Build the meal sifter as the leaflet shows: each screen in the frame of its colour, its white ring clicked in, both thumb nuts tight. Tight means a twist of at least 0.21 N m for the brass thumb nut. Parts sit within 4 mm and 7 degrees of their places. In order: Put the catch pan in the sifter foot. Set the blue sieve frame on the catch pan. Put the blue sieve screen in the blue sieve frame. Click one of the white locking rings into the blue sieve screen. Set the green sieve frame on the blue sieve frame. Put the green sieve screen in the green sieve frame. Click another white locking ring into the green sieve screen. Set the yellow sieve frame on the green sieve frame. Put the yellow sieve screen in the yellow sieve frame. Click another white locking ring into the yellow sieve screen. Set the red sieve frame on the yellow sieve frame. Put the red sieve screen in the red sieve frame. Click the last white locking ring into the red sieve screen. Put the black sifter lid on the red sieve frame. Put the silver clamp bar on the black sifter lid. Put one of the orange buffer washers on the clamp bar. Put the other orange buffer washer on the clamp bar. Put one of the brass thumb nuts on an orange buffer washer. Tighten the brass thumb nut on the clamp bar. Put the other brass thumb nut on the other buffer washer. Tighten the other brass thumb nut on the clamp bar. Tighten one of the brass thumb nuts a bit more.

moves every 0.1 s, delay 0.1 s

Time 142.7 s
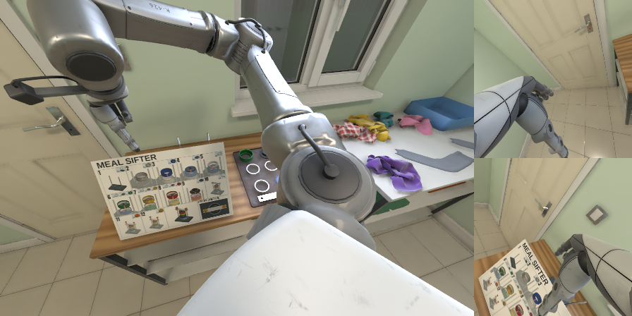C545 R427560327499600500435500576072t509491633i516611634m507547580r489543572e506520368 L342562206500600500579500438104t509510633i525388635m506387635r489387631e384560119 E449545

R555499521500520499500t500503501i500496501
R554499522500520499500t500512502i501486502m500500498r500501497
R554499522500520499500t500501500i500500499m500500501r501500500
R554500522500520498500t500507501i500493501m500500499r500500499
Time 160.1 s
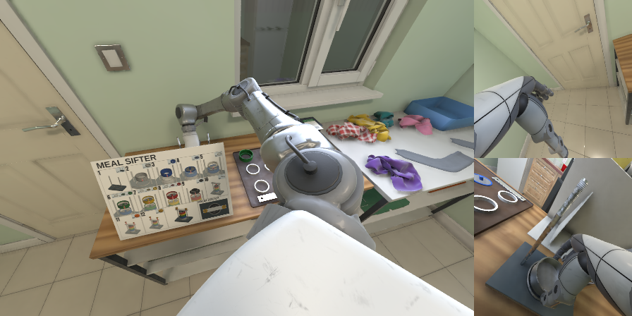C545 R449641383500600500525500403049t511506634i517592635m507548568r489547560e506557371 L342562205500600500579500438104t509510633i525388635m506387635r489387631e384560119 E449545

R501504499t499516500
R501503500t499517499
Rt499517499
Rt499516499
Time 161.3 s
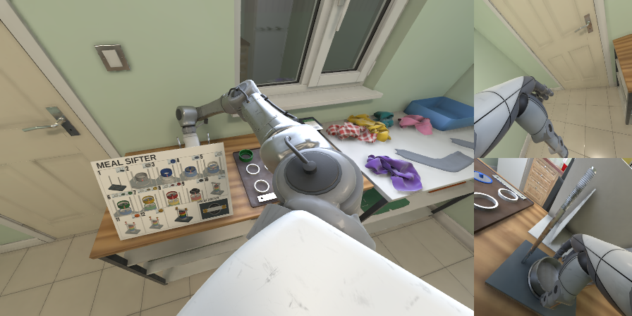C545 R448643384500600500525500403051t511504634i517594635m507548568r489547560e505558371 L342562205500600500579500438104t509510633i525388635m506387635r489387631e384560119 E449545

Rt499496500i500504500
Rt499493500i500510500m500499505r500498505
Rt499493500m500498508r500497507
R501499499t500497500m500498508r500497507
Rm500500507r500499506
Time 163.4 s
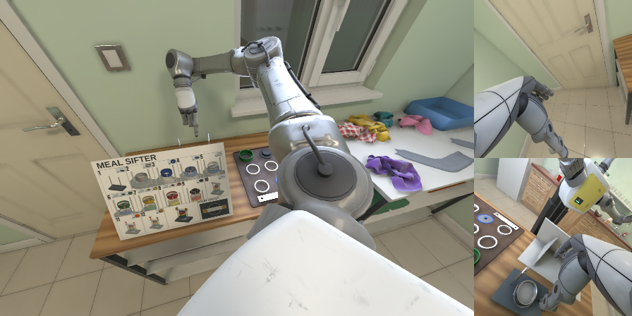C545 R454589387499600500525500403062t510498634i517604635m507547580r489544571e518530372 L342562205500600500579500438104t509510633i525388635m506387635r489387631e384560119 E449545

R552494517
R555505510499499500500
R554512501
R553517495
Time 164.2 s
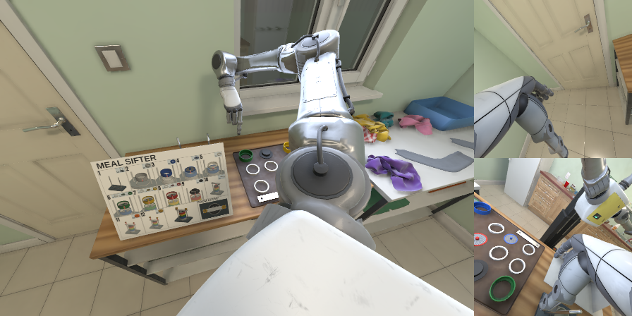C545 R497594391500600500527500404062t510498634i517604635m507547580r489544571e553527368 L342562205500600500579500438104t509510633i525388635m506387635r489387631e384561119 E449545

R551521489
R552521489
R551521489
R552521489
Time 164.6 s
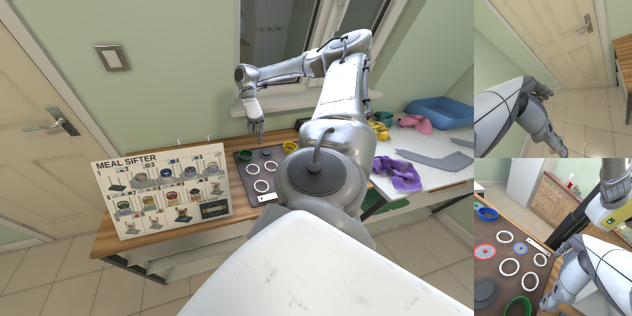C545 R518604387500600500527500404062t510498634i517604635m507547580r489544571e568526361 L341562206500600500579500438104t509510633i525388635m506387635r489387631e384561119 E449545

R551521490
R551521490
R551521489
R552521489
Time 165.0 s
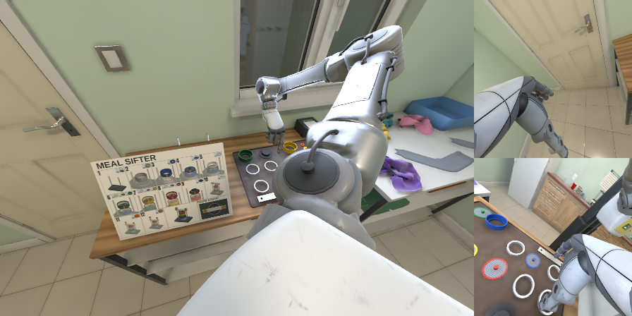C545 R540613383500600500527500404062t510498634i517604635m507547580r489544571e579524354 L341562206500600500579500438104t509510633i525388635m506387635r489387631e384561119 E449545

R552521489
R551521489
R551521490
R551521490e510500491
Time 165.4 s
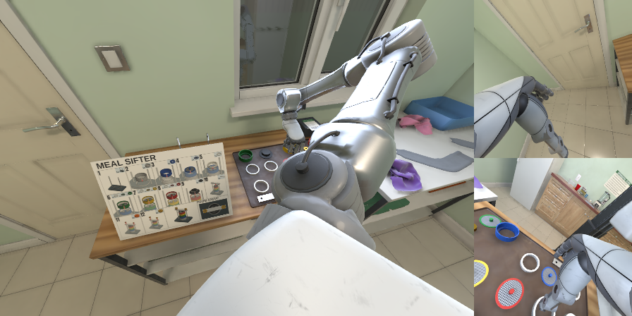C545 R561623379500600499527499404062t510498634i517604635m507547580r489544571e586521348 L341562206500600500579500438104t509510633i525388635m506387635r489387631e383561119 E449545

R551521489e508500492
R548520489
R544517490
R535514493
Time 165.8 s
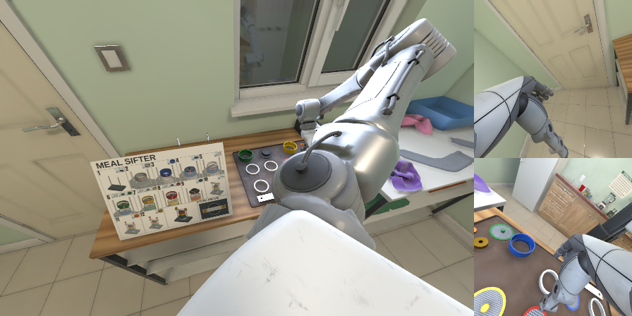C545 R583632375500600499527499404062t510498634i517604635m507547580r489544571e589521345 L341561206500600500579500438104t509510633i525388635m506387635r489387631e383560119 E449545

R526510494
R518506496
R510503497
R505501498
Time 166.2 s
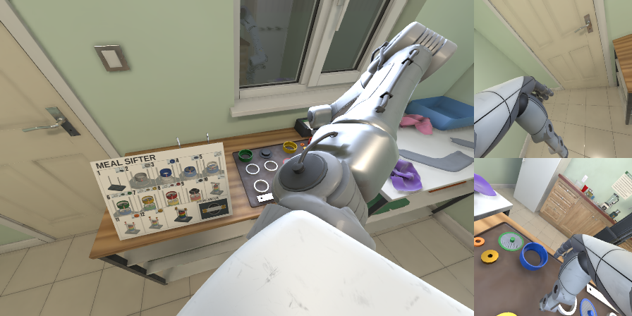C545 R594637373500600499527499404062t510498634i517604635m507547580r489544571e588521345 L341561206500600500579500438104t509510633i525388635m506387635r489387631e383560119 E449545

hold
R500499499
hold
hold
hold
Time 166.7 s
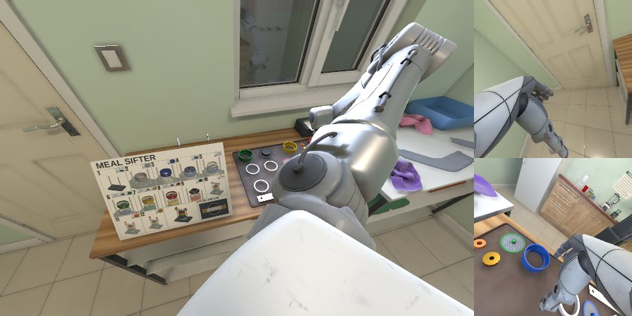C545 R596637373500600500527500404062t510498634i517604635m507547580r489544571e588521345 L341562206500600500579500438104t509510633i525388635m506387635r489387631e383560119 E449545

hold
R499499499
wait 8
R503499498500495500500
R506499496500490500500
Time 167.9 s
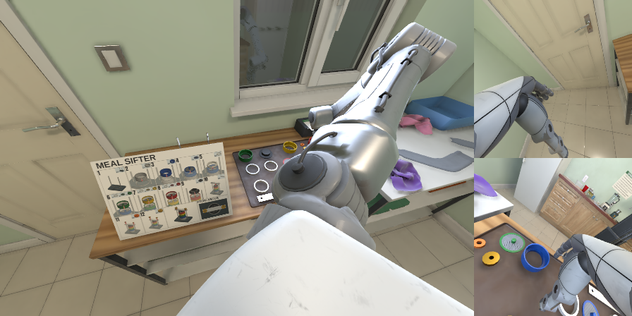C545 R595637373500600499527500404062t510498634i517604635m507547580r489544571e588521345 L341562206500600500579500438104t509510633i525388635m506387635r489387631e383560119 E449545

R509499495500486500500
R510499494501483500500
R510500494501482500500
R511499494500482500500
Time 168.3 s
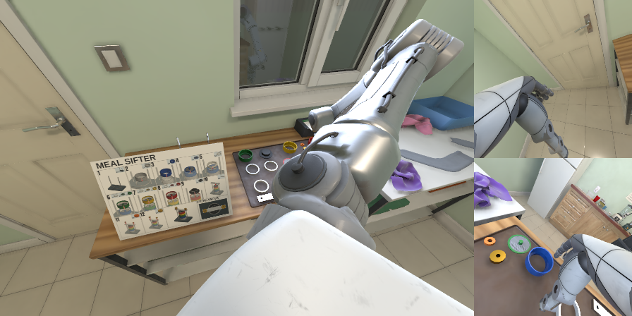C545 R598637371500600500545500411062t510498634i517604635m507547580r489544571e590520344 L341562206500600500579500438104t509510633i525388635m506387635r489387631e383560119 E449545

R511499494500482500500
R511499494500481500500
R511499494500481499500
R511499493500482499500
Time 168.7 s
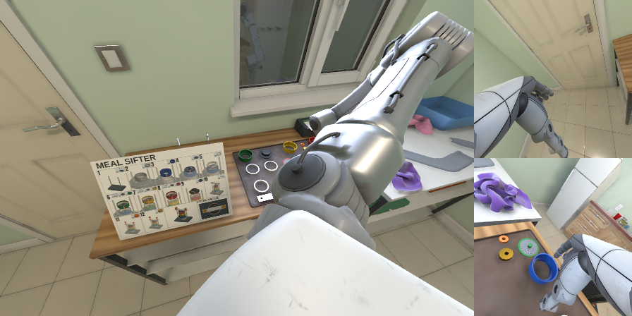C545 R603637369499600500568500426062t510498634i517604635m507547580r489544571e591517341 L341562206500600500579500438104t509510633i525388635m506387635r489387631e383560119 E449545

R510499494500484500500
R508499495500486500500
R506500496500490500500
R505500497500493500500
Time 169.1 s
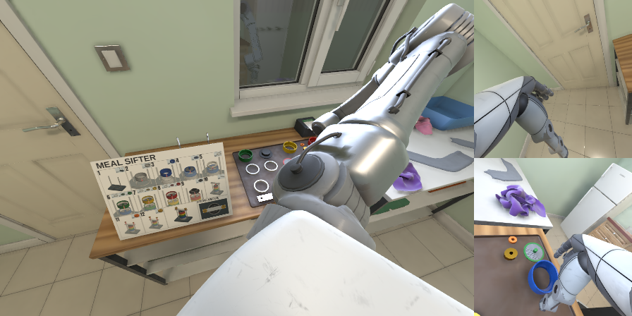C545 R607637367500600500583500445062t510498634i517604635m507547580r489544571e593515338 L341562206500600500579500438104t509510633i525388635m506387635r489387631e383560119 E449545

R504499498500496500500
R502499498501498500500
hold
hold
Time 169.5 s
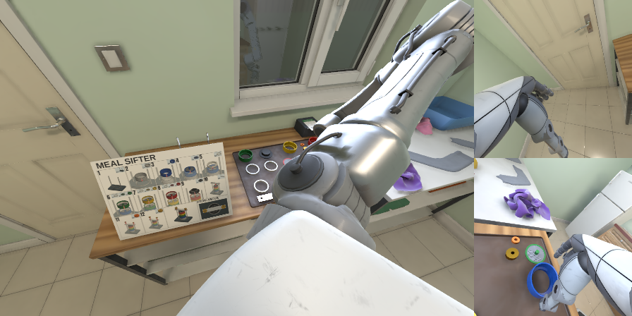C545 R609638367500600500587500451062t510498634i517604635m507547580r489544571e593514337 L341562206500600500579500438104t509510633i525388635m506387635r489387631e383560119 E449545

hold
R500509500
R501517500
R501519500
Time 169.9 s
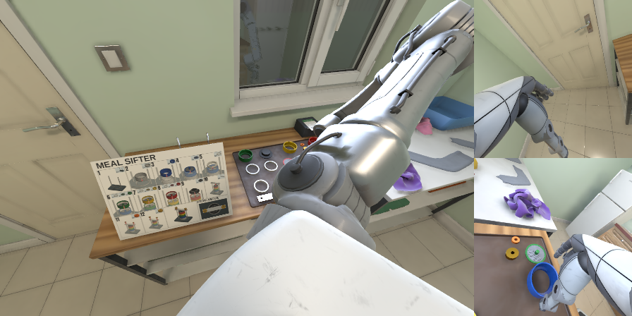C545 R609639367500600500587500451062t510498634i517604635m507547580r489544571e593515338 L341562206500600500579500438104t509510633i525388635m506387635r489387631e383560120 E449545

R501514499
R500509499
R500505499
hold
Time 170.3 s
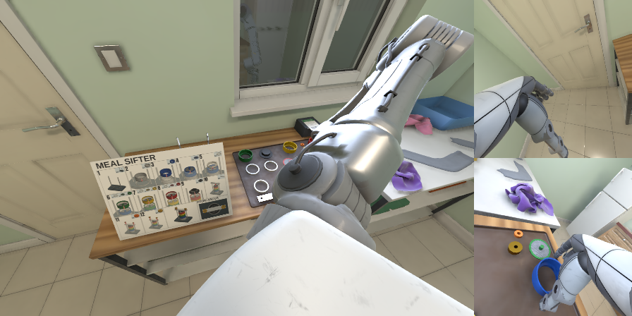C545 R609646367500600500587500451062t510498634i517604635m507547580r489544571e590519343 L341561206500600500579500438104t509510633i525388635m506387635r489387631e383560119 E449545

hold
Rt500502500i499497500
Rt501505500i500494500
Ri500494500
Rt501505500i500494500
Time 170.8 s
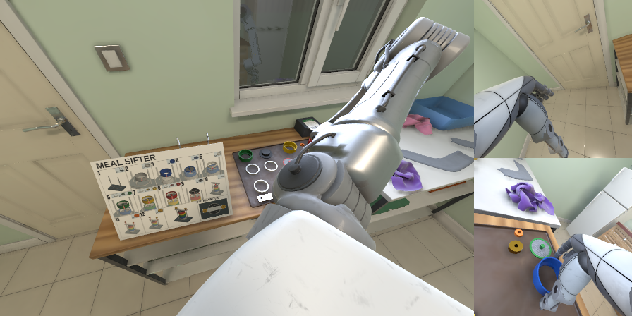C545 R609646367500600500587500451058t510500634i516601635m507547580r489544571e590519343 L341562206500600500579500438104t509510633i525388635m506387635r489387631e383560119 E449545

Rt501505500i500494500
Rt501505500i500494500
Rt501505500i500494500
Rt500502500i500497500
Rt500507500i500492500m500500499r500500499
Rt501513500i501486500m500500496r500500497
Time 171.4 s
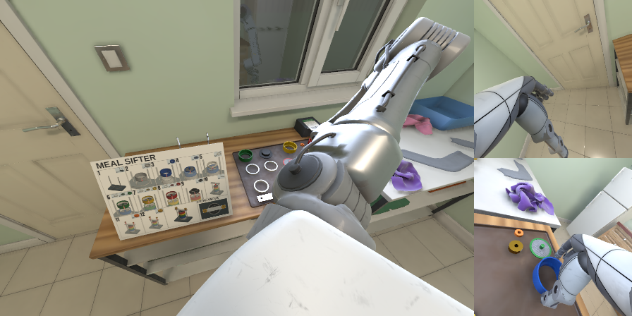C545 R609646367500600500587500451049t511506634i516594635m507547580r489544571e590519343 L341562206500600500579500438104t509510633i525388635m506387635r489387631e383560119 E449545

Rt501516500i501485500
R500496499t501517499i501484499m500500497r500500497
R500492499t501517499m500500497r500500497
R501484499t501516499m500500497r500500497
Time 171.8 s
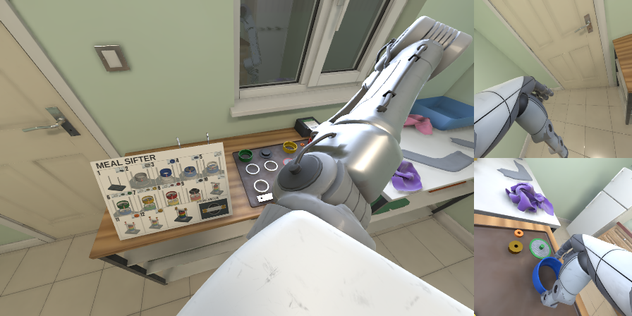C545 R609645367500600500587500451047t511507634i517592635m507547576r489544568e590519343 L341562206500600500579500438104t509510633i525388635m506387635r489387631e383560119 E449545

R500478499t501516499m500500497r500500497
R501478499t501516499m500500497r500501497
R500482499t501516499m500500497r500501497e508493487
R500489499t501516499m500500497r500501497
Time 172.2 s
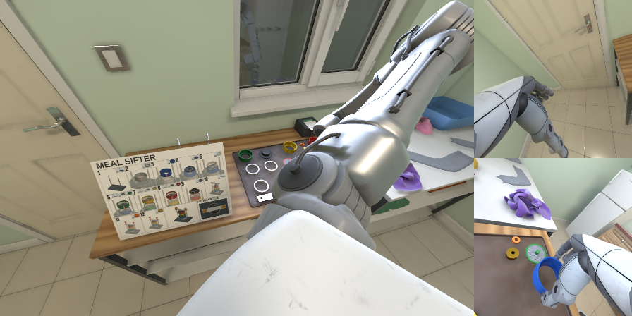C545 R609637367500600500587500451047t511507634i517592635m507547572r489544564e593514338 L341562206500600500579500438104t509510633i525388635m506387635r489387631e383560120 E449545

Rt501516499m500500497
R501498500t501516500m500501498r500501498
Rt501516500m500501498
R501499499t501516500r500502499
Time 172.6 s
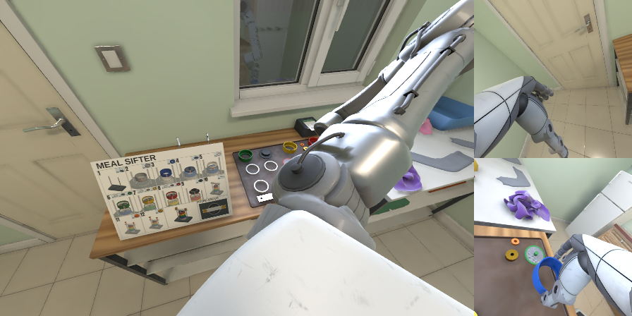C545 R608636367500600500587500451047t511507634i517592635m507548568r489545561e594513335 L341562206500600500579500438104t509510633i525388635m506387635r489387631e383560119 E449545

Rt501517499
Rt501517499
Rt501517499
R493496501t501516499
R481491503500502500500t501516499
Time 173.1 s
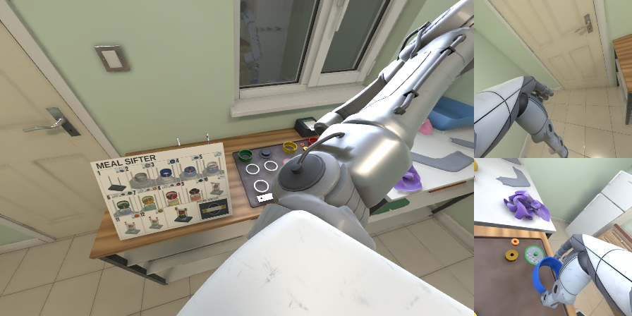C545 R608636367500600500587500451047t511507634i517592635m507548568r489547560e594513335 L341562206500600500579500438104t509510633i525388635m506387635r489387631e383560119 E449545

R467486506500504500500t501516499
R455482509500506500500t501516499
R449479510499506500500t501516499
R447478511499507500500t501516500
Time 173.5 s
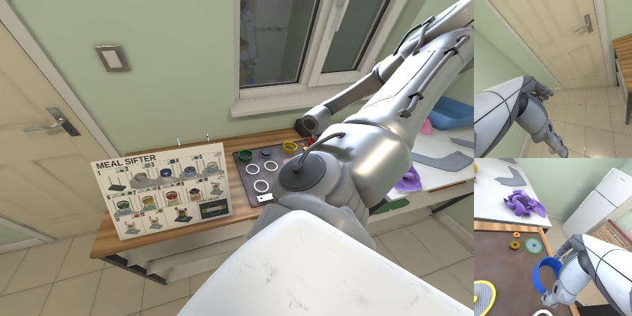C545 R593629370500600500584500446047t511507634i517592635m507548568r489547560e594513336 L341562206500600500579500438104t509510633i525388635m506387635r489387631e383560119 E449545

R447478511500507500500t501516500
R447479511500507500500t500516500
R446479511500506501500t501517499
R446479511500506501500t501517499
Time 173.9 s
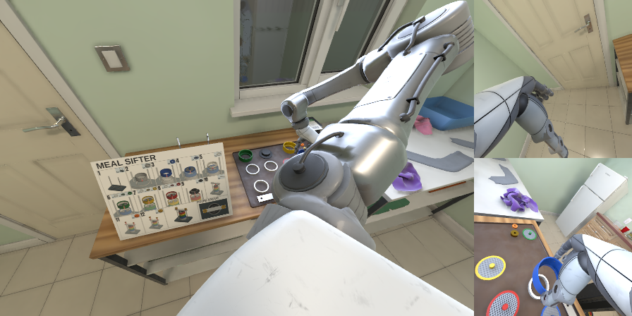C545 R571620375501600500578500438047t511507634i517592635m507548568r489547560e591515340 L341562206500600500579500438104t509510633i525388635m506387635r489387631e383560119 E449545

R447478510499507500500t501517499
R447478511499507500500t500516499
R446478511500507501500t500516499
R446478511500507501500t500516499
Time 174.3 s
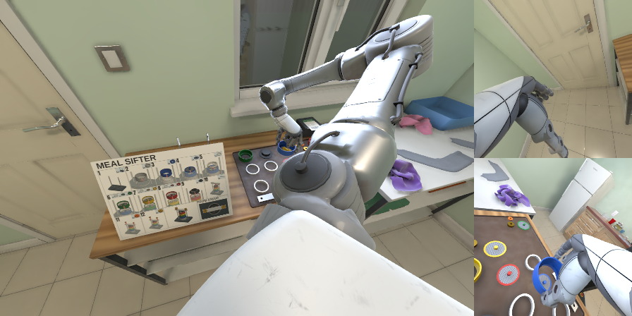C545 R549611380501600500572499431047t511507634i517592635m507548568r489547560e584519348 L341562206500600500579500438104t509510633i525388635m506387635r489387631e384560119 E449545

R446478510500506500500t500516499
R447479510500506500500t500516499e469511524
R447479511500507501500t500516499e465508523
R447478511500507501500t500516499
